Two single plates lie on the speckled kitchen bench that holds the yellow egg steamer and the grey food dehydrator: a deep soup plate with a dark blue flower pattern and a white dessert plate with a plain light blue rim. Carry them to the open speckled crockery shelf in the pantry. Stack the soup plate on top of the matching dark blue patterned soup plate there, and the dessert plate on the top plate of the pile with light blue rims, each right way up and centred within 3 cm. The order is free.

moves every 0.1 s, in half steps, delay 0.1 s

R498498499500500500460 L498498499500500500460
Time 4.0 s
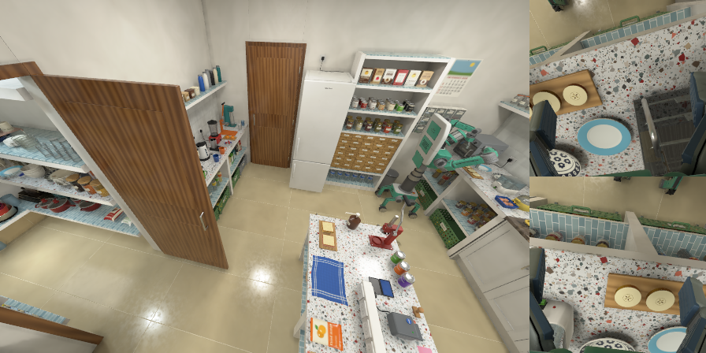C541 R999816682500600500528500596116e999751625 L999804773500600500528500596116e999752849

R504498499498496499460 L499500496501502498460
R515500500495490496460 L502504488503508497460
R530504499490484493500 L507510477506514494500
R541506496486478491460 L512516468507518490460
R549506496484472491460 L514520460510520486460
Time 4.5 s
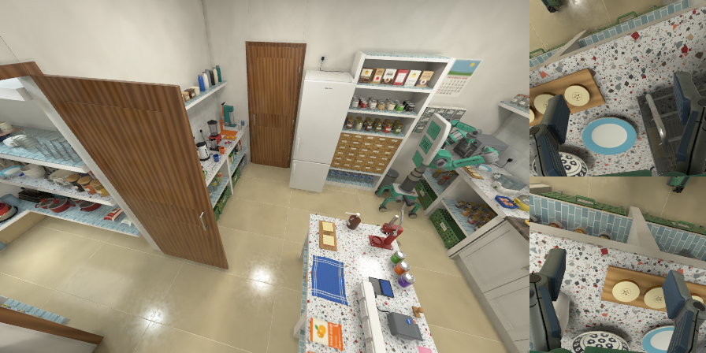C541 R999817682504600493517506598076e999751628 L999806768505600504537495593075e999751843

R553506497484470491460e539506522 L515522457511524485460
R553508497483470488460e538508520 L516522455511526485460
R553508497483468488460 L516522455510524486466
R553506497483468488500 L516522455512524487500
R553506497483470488500 L516522455511526485500
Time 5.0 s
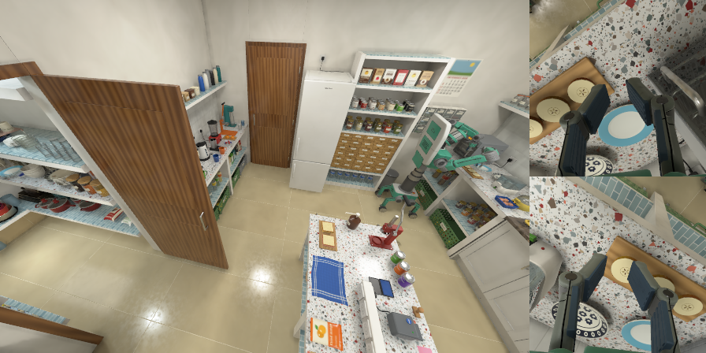C541 R999819681517597480488522597025e999752634 L999813756520597512555479581019e999750828

R553506497483470488500 L516522455511526485500e518506449
R553506497483470488500 L517522457511524485500e518510449
R553506497483470488500 L518522455511524485500
R553506497483470488500e528514511 L515522457510524486500
R552506499483470488500 L515520457510526486500
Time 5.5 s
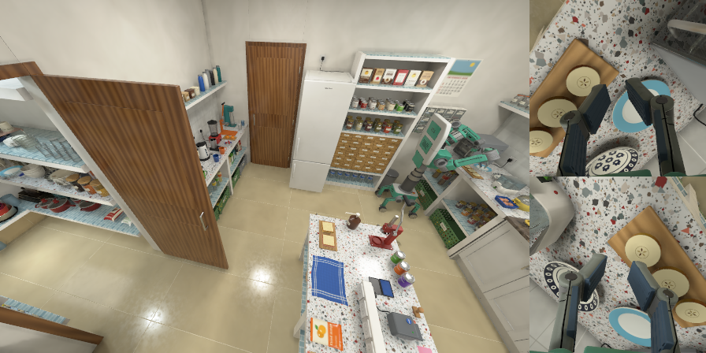C541 R999822680533590471465540585025e999753639 L999820743536592516568462563019e999751814

R554506500483468488500 L518522455511526485500
R553506497483468488500 L516522455511524485500
R553506497483470488500 L516522455511524485500
R552506499483470488500e524520505 L515522457510526486500e510518455
R554506500483470488500e525522501 L517522459510526486500e510520459
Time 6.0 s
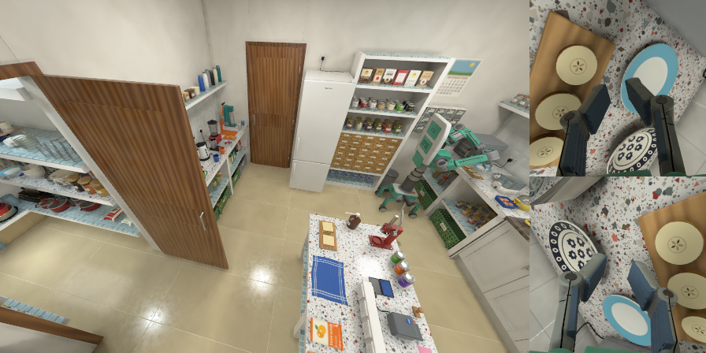C541 R999825679550581469447557563025e999757641 L999827730552584515575447540019e999753800

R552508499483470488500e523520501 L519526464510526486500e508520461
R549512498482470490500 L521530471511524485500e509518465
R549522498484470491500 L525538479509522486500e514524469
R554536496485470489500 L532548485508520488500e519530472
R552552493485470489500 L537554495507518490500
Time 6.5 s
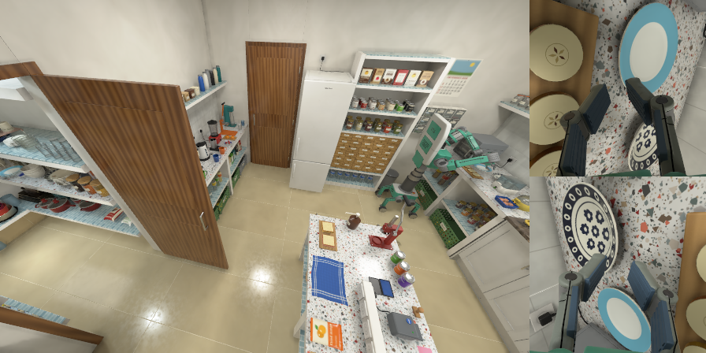C541 R999831677565571474438570536025e999763641 L999838722565575510573435518019e999759791

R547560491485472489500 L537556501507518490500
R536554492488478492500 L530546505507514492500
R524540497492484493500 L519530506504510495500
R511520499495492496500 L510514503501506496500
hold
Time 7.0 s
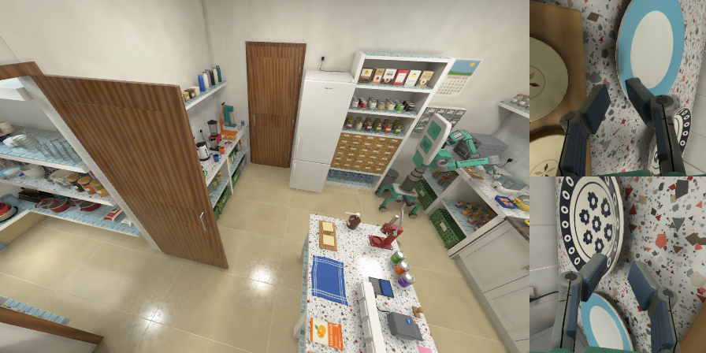C541 R999844675573565479438576518025e999770641 L999849722570571506571429506019e999764788

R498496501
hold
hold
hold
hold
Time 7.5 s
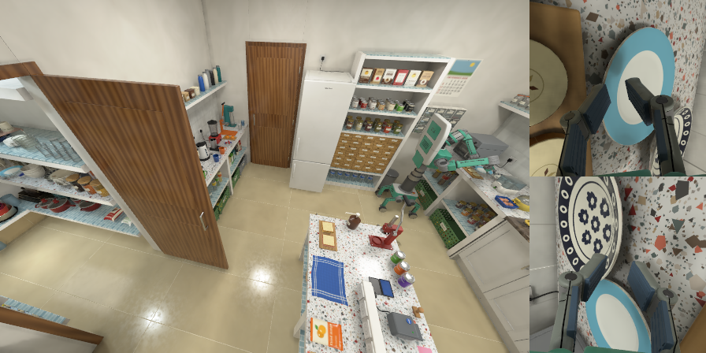C541 R999844675574565479438576517025e999770641 L999849722571571506570429506019e999764788

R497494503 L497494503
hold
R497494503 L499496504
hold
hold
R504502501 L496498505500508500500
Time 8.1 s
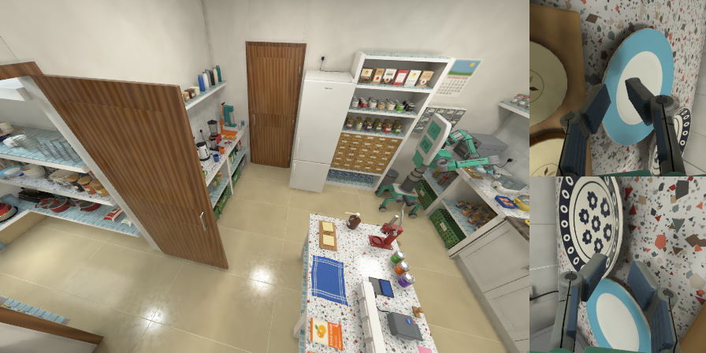C541 R999844675574565479438576518025e999770641 L999849722571571506570429506019e999763788

R508506500 L498498508500516500500e509502524
R513512500501498498500 L498498512500524500500e512500537
R515514498 L497498516500530500500e513496546
R516516496e517524499 L497498516500534500500
R516514496498500499500e518526501 L497500516500536500500
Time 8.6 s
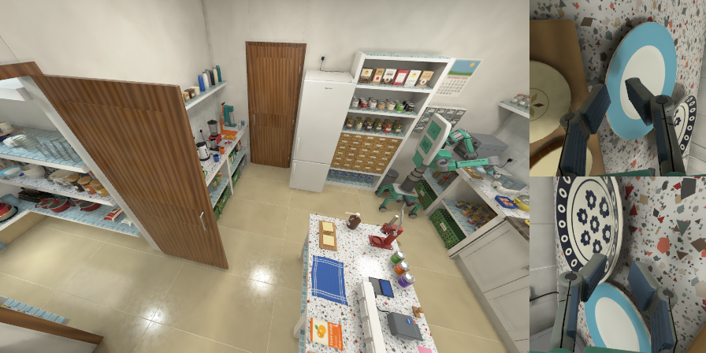C541 R999847675574564480438577517025e999773641 L999849725570571492570429491019e999761799

R516516496 L497500516500536500500
R515514498 L497498516500536500500
R513512498 L495498517499536502500
R513510498 L495500515499536502500
R511506497 L496502513498536499500
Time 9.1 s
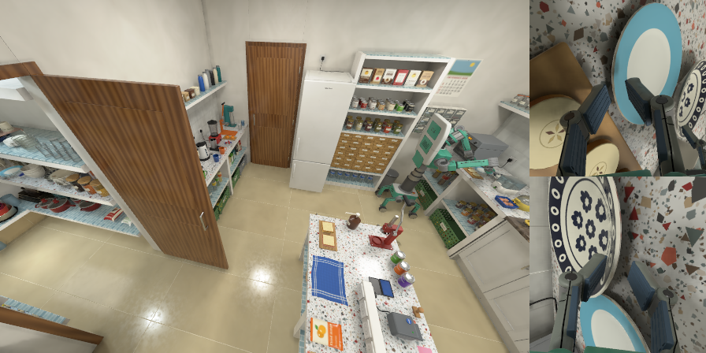C541 R999852673574564480438577517025e999778642 L999850729563571468563430468019e999761814

R509506499 L499502510498532499500
R509504497 L503508503501524502500
R509504497 L511514497501516502500
R512504495 L517522486502508501500
R512504495 L522522482
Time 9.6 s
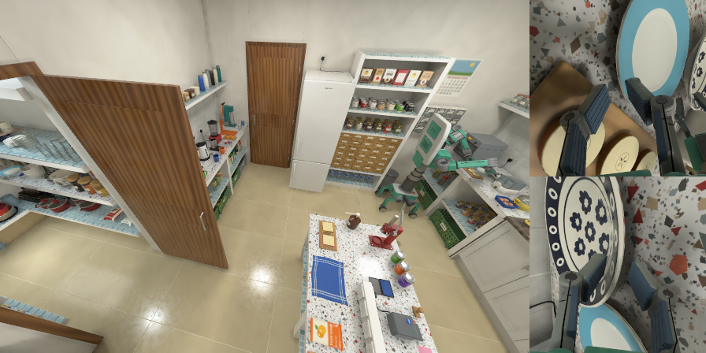C541 R999854673574564480438577517025e999780644 L999853730553572455555430454019e999764818

R509506497 L523516480497500495500
R509504497 L520510481492500491500
R509502499 L518508482490500491500
R507500498 L517506486490500491500
R502500499
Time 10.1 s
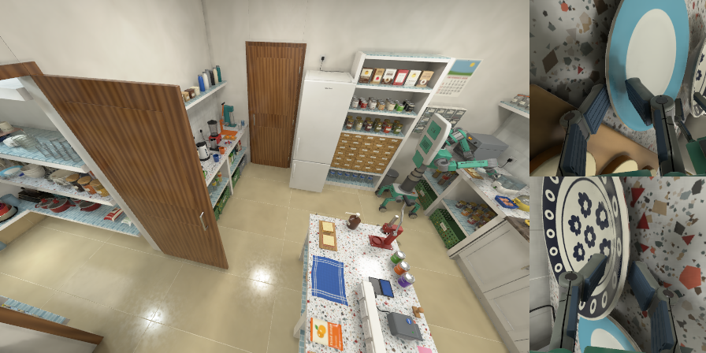C541 R999856672574564480438577517025e999782645 L999857724557567451551425457019e999773818

hold
L499500498
L499500498501500498500
hold
hold
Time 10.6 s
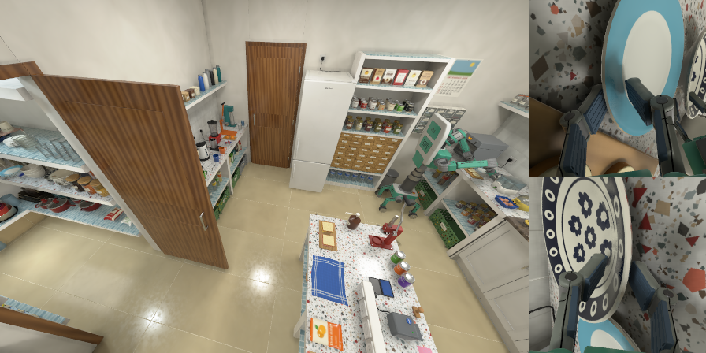C541 R999856672574564480438577517025e999783645 L999857724558565451549424458019e999774818

hold
hold
R499498498
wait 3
R496496499500500500475 L498500499498500499481
hold
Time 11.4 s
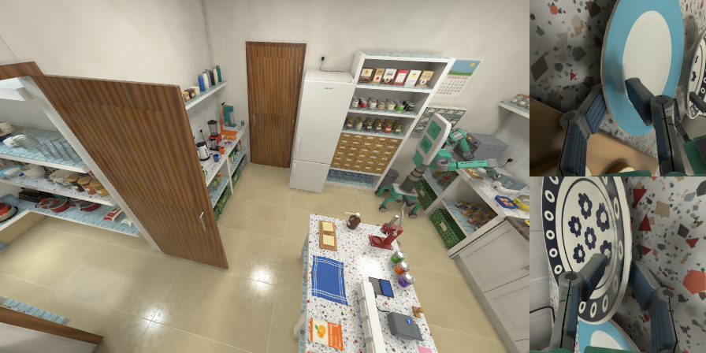C541 R999856671574564480438577517025e999783645 L999857724558565450549424458019e999774818

hold
hold
hold
hold
hold
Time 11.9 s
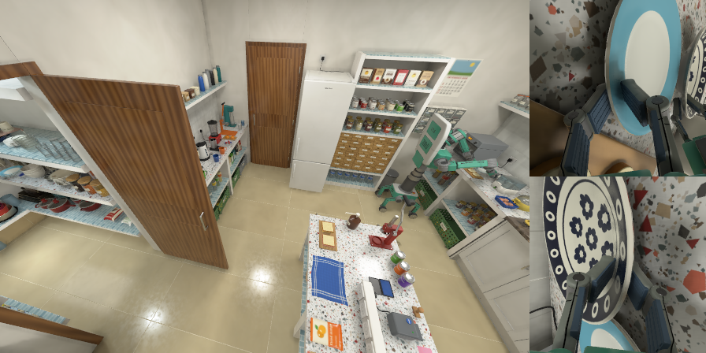C541 R999856671574564480438577517008e999782645 L999857724559563449548423459009e999775819

hold
R498494499500500494500 L496498501501498498500
R498488499498500487500 L496490501496496493500
R498478499494500479500 L494476500488496484500
R498470499492500470500 L492464500482494476500
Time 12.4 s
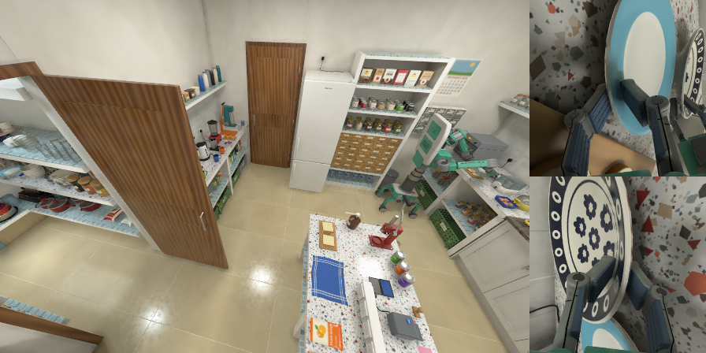C541 R999855671579557478445582515008e999782644 L999855723564557448544418463008e999779823

R498466501493500467500e502516486 L487458500482486476500
R499462502493500469500e502518486 L484452497486478477500
R498440499493500475500 L481448494487472479500
R496420499495500482500 L480448492489470480500
R496410499496500484500 L480450492491470481500
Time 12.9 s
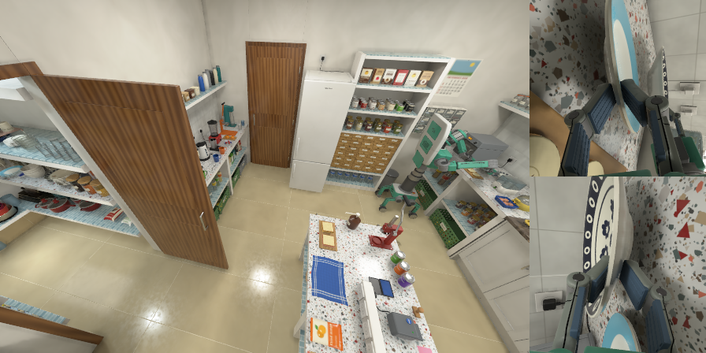C541 R999842671590536476465593510008e999780641 L999844723583537458532407482008e999781819

R496414499496500486500 L482452490494470479500e499498441
R498432499497500489500 L484452491494470477500
R498454501499500491500 L486454491494472477500
R498474501 L488454492494472477500
L488458492496474480500e482488436
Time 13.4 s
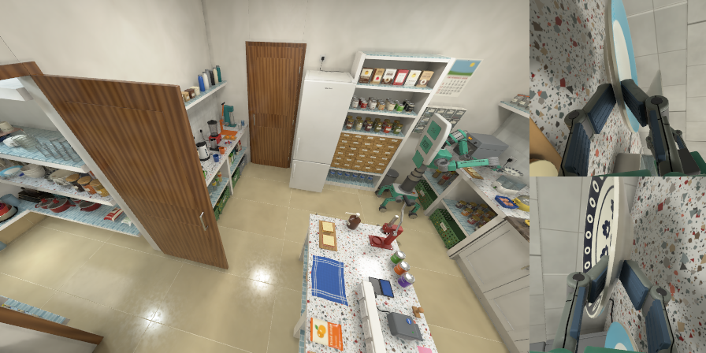C541 R999827671592529475472596508008e999774641 L999832721597518483517402495008e999778802

L487466494496482484500e479484445
L490476497497488489500e485486462
R498494501499500496500 Le492494479
L497494503
R497496503
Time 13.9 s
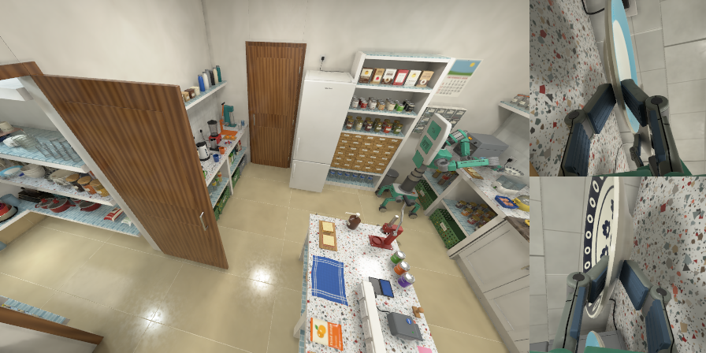C541 R999827671593528475473596508008e999774641 L999828719599511493511401498008e999775794

hold
L498494501499500496500
hold
R497492503
R496492505
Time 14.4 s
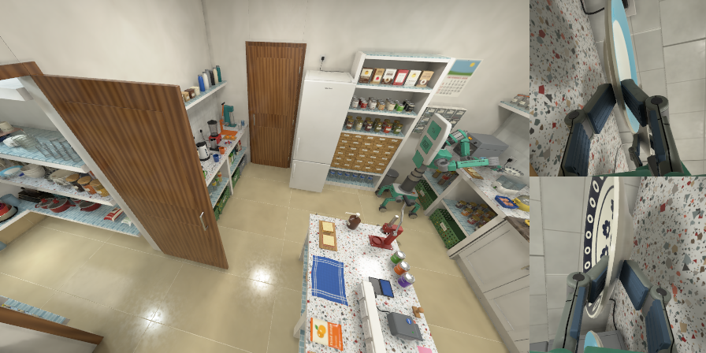C541 R999827671593529475473596508008e999774641 L999828719599510492510400498008e999775794

R496492505
hold
hold
R479488508 L491490508499502498500
R458484514 L483484516499504498500e489478509
R433478521497502495500 L474478523499508496500e479462513
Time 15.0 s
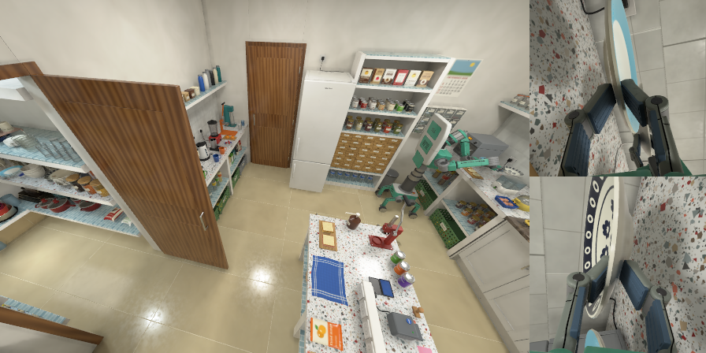C541 R999826672593528475473596508008e999771641 L999827720599510491510400498008e999772795

R413474524e473474485 L468476528500510494500e483464522
R402478526e469472484 L462478536499510496500
R399486528499500498500e470474489 L455482543497510495500
R398490532e475476494 L450484545497508495500
R398492532499502496500e477476499 L450488547499508496500e482470526
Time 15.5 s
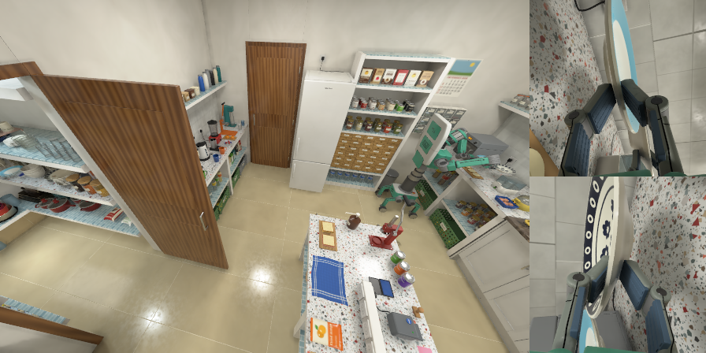C541 R999823679593527474474596507008e999763637 L999823729598507481506400498008e999764804

R397492529e478476504 L450490545499508496500e470462516
R398492527499500498500e479478506 L454490542499508496500e478472518
R402492526499500498500e483478507 L459492538499506496500e488482519
R413494526e488480513 L467494532497504497500e483480507
R435496520499500498500e494486513 L476494522499502498500e480478498
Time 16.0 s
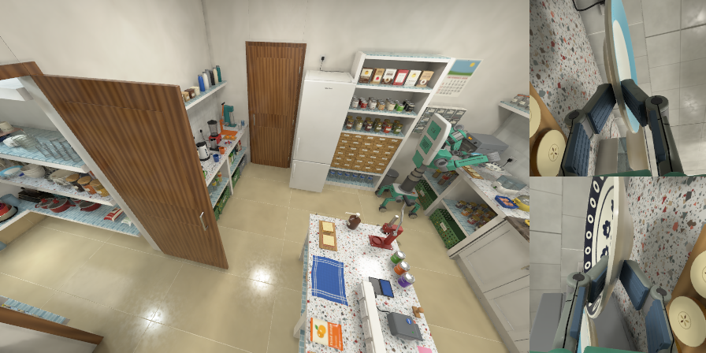C541 R999821687593525473476597507008e999756639 L999821741596504474504400498008e999756809

R456496514 L483494514499502498500e483482495
R477496506
R493496502 L498496501
R498496501499500498500
hold
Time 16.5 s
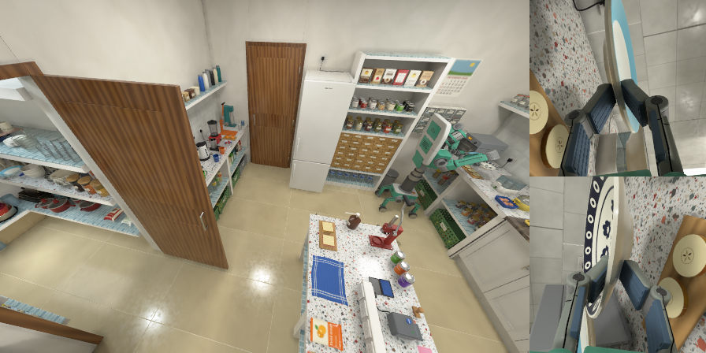C541 R999821689593525473476597507008e999754641 L999821743596504473504400499008e999753809

hold
hold
hold
R498496501 L496496501
hold
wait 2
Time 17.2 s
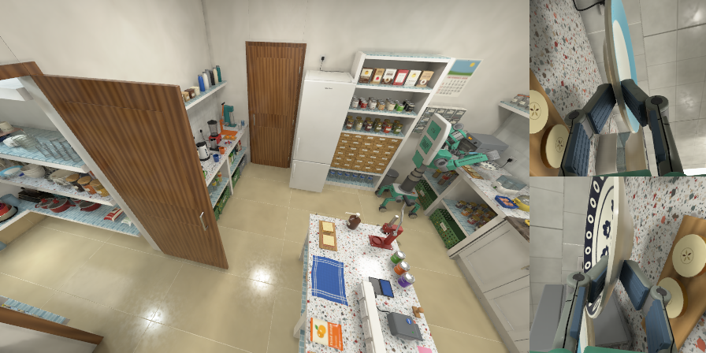C541 R999822689593525473476597507008e999754641 L999821743596504473504400499008e999753809

Le487490488
Le463470470
L496494499e445460454
Le439460448
Le435466447
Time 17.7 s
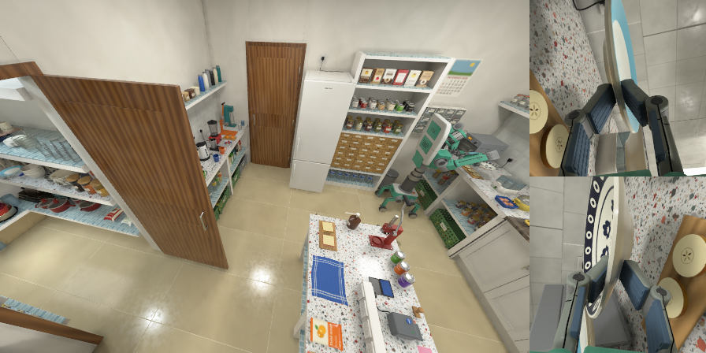C541 R999821689593525473476597507008e999754641 L999821743596504472504400499008e999746800

Le450478459
hold
R498494501
hold
hold
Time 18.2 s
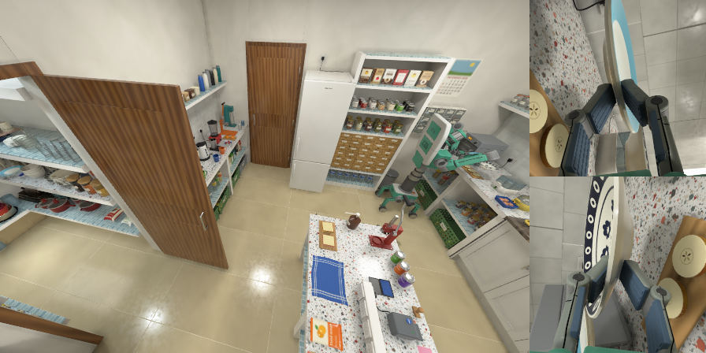C541 R999822689593525473476597507008e999754641 L999821743596504473504400499008e999743795

hold
Re497488516
Re482462545
Re469446568
Re463446579
Re464452583
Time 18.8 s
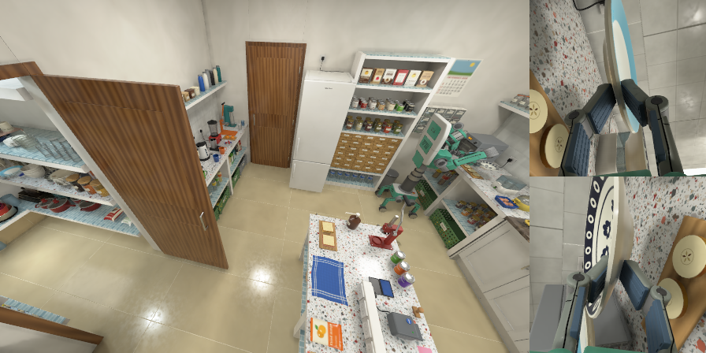C541 R999822689593525473476597507008e999744654 L999821743596504473504400499008e999743795

Re463458587
Re464466589
Re464474591
Re476484566
hold
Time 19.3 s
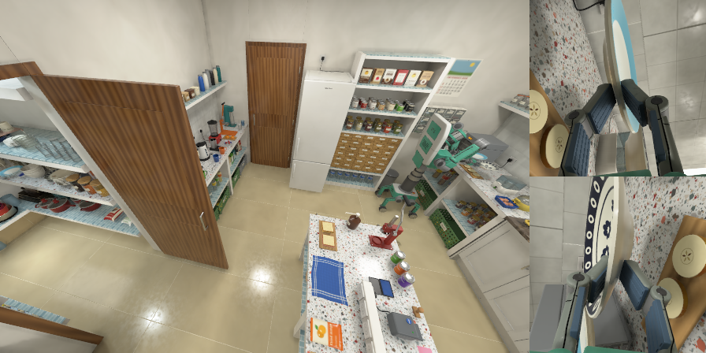C541 R999822689593525473476597507008e999736676 L999821743596504473504400499008e999743795

hold
hold
hold
hold
R498490501 L498490501
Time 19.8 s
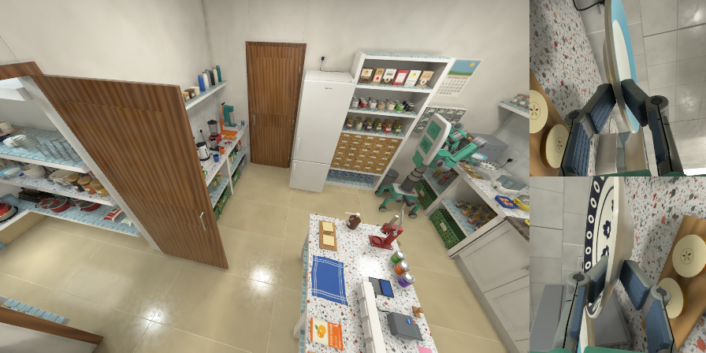C541 R999821689593525473476597507008e999736676 L999821743596504473504400499008e999743795

R498482501e504488501 L498482501e499486498
R496470501e506474502 L496470501e502474494
R496462501e508464502 L496462501e504466495
R498454501e502462501 L498454501e500462500
R498446501e492458498 L498446499e494456506
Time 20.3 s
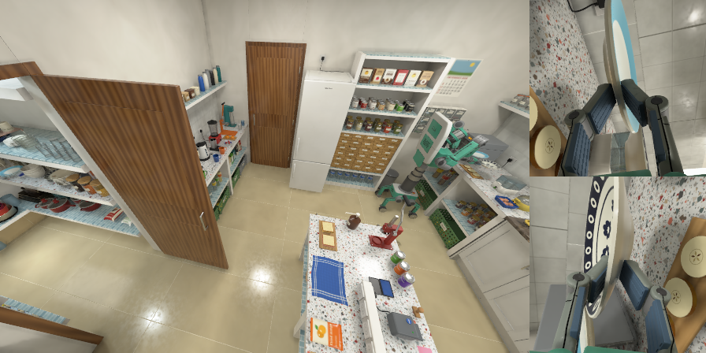C541 R999814689593525473476597507008e999728676 L999813743596504473504400499008e999735796

R496448501e494460498 L496450501e497460503
R496458501e504464499 L496458501e505464497
R498462499e508464500 L498460499e506466495
R500458500e504462501 L500458500e502464499
R498456501e504462501 L498458501e502464499
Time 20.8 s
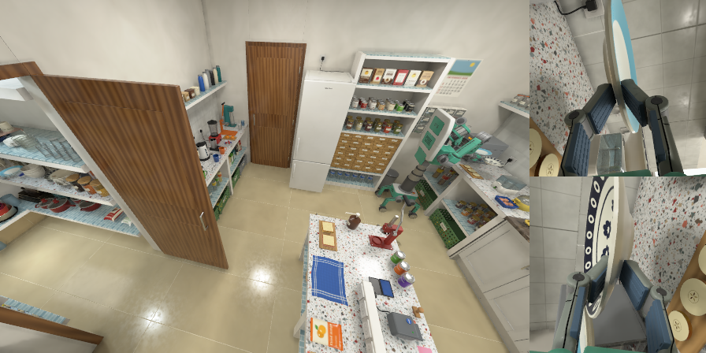C541 R999802689593525473476597507008e999717676 L999802743596504473504400499008e999724797

R495458503e506464500 L495460503e503464497
R498460501e506464500 L496460501e504464495
R498460501e506464502 L498460499e505466497
R498460501e506464502 L498460499e505466497
R496458501e506464500 L496460501e503464497
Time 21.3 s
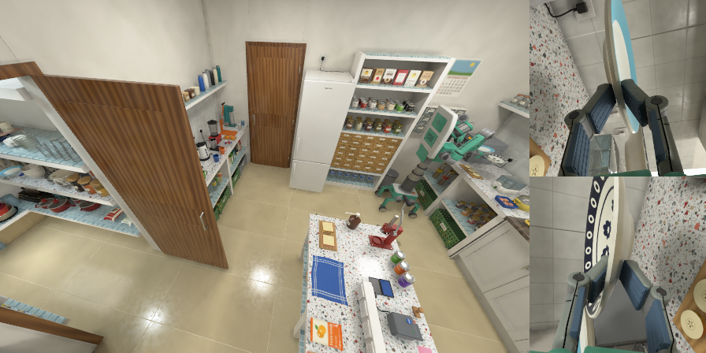C541 R999792689593525473476597507008e999707676 L999792743596504473504400499008e999714797

R496456501e504462499 L496456501e502462499
R498458501e504462501 L496456501e502462499
R498460501e506464502 L498460501e505466497
R498458501e506464500 L498460501e505466497
R498458501e504462499 L498458501e503464497
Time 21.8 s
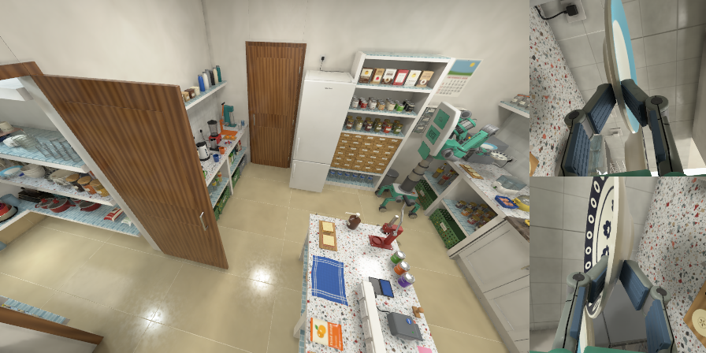C541 R999782689593525473476597507008e999697676 L999781743596504473504400499008e999704797

R496458501e506464500 L496458501e503464497
R496458501e506464500 L496460501e504464495
R498458501e504462501 L496458499e503464497
R498460501e506464502 L498460499e505466497
R496460501e508464500 L498462501e506466495
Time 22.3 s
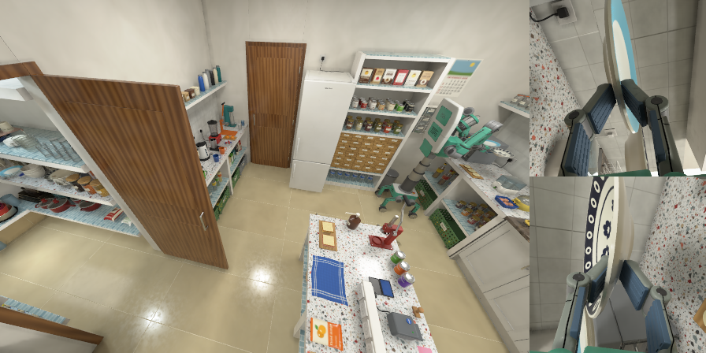C541 R999772689593525473476597507008e999687676 L999771743596504473504400499008e999693797

R496466501e514466502 L498466501e509468490
R498476501e516474503 L496476501e510476488
Re514490502 Le509490492
L498494501
R496492501
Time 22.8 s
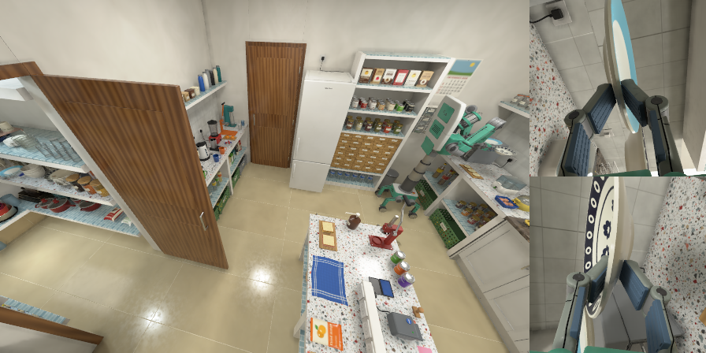C541 R999768689593525473476597507008e999681676 L999767743596504473504400499008e999688795

hold
hold
hold
B497498494
B492493481
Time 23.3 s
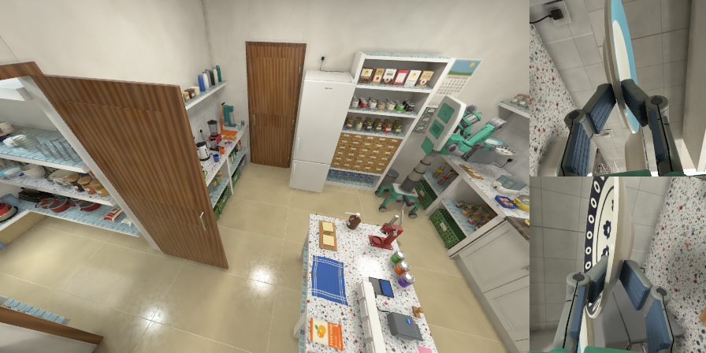C541 R999767688593525472476597507008e999681676 L999767742596504472504400499008e999688795

B486488466
L488492492501500496500 B480483453
R487494488 B474479442
B471477434
B470476430
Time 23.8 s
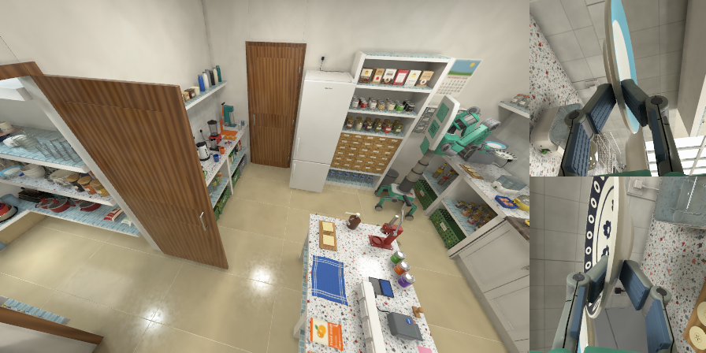C541 R999767664586525455477597511008e999681668 L999767714589504454503400498008e999688775

B470477431
B471479435
B475482443
L503496511 B480485454
B486489467
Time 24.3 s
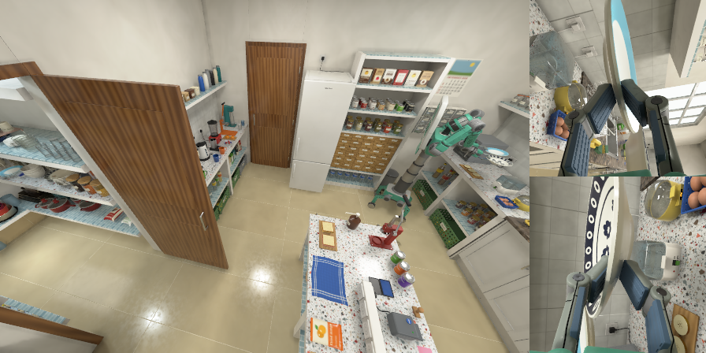C541 R999767642574525437481597516008e999681667 L999766685576503435502400497008e999688755

B493494482
B499497493
B502495492
B503490483
B504485474
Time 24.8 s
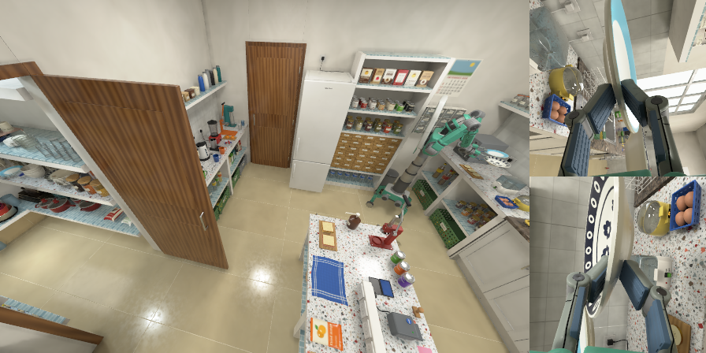C541 R999767638570525433481597517008e999681666 L999767679572504431503400498008e999688748

B505479465
B505473456
B506469449
B507467442
B507465436
